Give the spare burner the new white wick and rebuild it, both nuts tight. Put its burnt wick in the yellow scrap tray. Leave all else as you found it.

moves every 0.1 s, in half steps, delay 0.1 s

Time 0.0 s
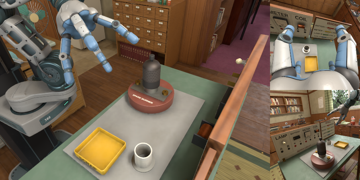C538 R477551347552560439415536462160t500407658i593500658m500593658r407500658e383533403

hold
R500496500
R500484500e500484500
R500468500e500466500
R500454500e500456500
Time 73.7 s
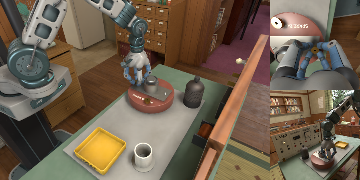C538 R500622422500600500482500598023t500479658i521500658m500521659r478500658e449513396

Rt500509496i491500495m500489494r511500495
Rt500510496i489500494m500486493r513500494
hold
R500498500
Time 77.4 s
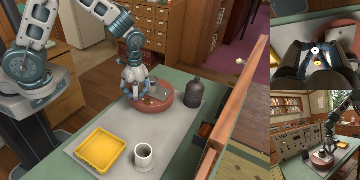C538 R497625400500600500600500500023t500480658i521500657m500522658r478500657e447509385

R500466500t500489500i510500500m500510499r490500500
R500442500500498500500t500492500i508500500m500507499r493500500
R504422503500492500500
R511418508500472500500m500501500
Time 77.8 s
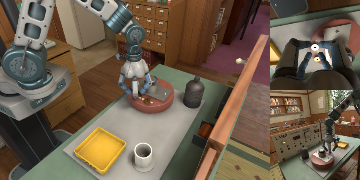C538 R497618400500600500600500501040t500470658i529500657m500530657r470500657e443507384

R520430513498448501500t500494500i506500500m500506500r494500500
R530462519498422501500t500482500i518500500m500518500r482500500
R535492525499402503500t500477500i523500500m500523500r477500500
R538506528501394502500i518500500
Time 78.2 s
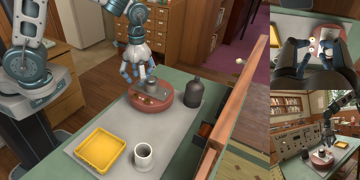C538 R501604402500600500593500536056t500462658i537500657m500537657r463500658e440505384

R538508526500394500500
R537508524499396498500t500498500
R535508525499400498500
R530506521500414500500
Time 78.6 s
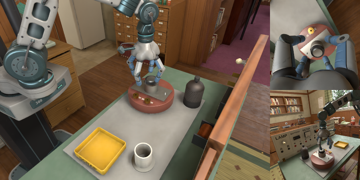C538 R509605408500600500541500591089t500445658i554500657m500554657r446500657e447509387

R526504516500432500500
R516502510500452500500
R511502508499468498500
hold
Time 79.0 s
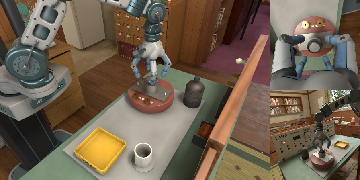C538 R514606411499600500489500599090t500445658i554500657m500554657r446500657e452513390

R501500502502496499500
hold
hold
hold
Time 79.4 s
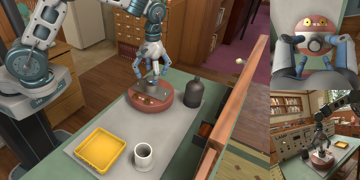C538 R515606412500600500482500598090t500445658i554500657m500554657r446500657e452513390

R500516500
R499534498
R499550498
R500554500t500505500i495500500m500495500r505500500
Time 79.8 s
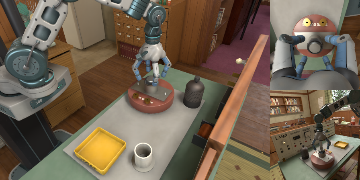C538 R515610412500600500482500598090t500445658i554500657m500554657r446500657e453514390

R500546500
R499532498t500505500i495500500m500495500r505500500
R499516498i498500500m500498500
Rt500507498i490500498m500490498r510500498
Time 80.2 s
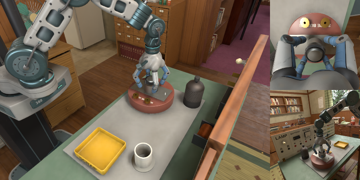C538 R515619412500600500482500598081t500450658i550500657m500550657r450500657e457517391

Rt500504499i495500499m500495499r505500499
Rt500508498i489500498m500489498r511500498
Rt500503501i497500501m500497501r503500501
Rt500503501i498500501m500502501r498500501
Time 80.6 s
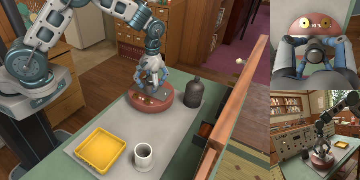C538 R515620412500600500482500598067t500456656i543500656m500543656r457500656e457517391

Rt500501500i496500500m500496500r504500499
Rt500507498i487500497m500486497r515500496
Rt500513496i479500493m500477493r523500493
R500498500i479500493
R500486500t500512496
R500472500
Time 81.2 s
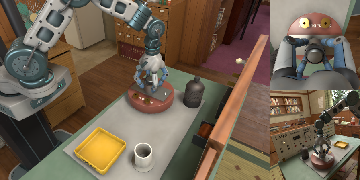C538 R515620412500600500482500598062t500459656i540500657m500541657r459500657e457517391

R500456500m500479493
R500446500
R500442500
R500444500
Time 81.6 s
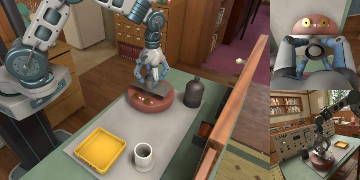C538 R515612412500600500482500598062t500460656i540500657m500541657r459500657e454514390

R501454502
R500466500
R500482500
hold
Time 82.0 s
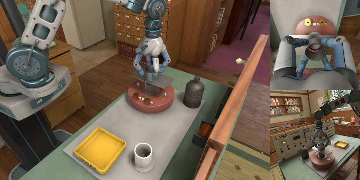C538 R515602412500600500482500598062t500460656i540500657m500541657r459500657e451512390

hold
R500490496498506501500
R504482489500514500500
R510488479499532498500
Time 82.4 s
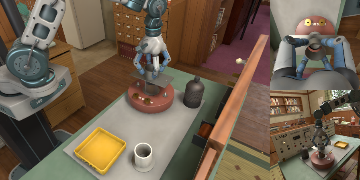C538 R515601411500600500484500599062t500460656i540500657m500541657r459500657e451511390

R514498466500554500500
R519502453500574500500e510510479
R524504441499588498500
R527506433499598498500
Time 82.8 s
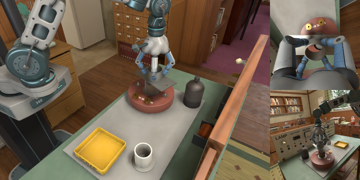C538 R518599405500600500521500598062t500460656i540500657m500541657r459500657e452512387

R528504435501602497500i479501493m500478492r520501494
R528504435501604497500
R526504431501604497500
R529506432501604497500i479501493r520501494
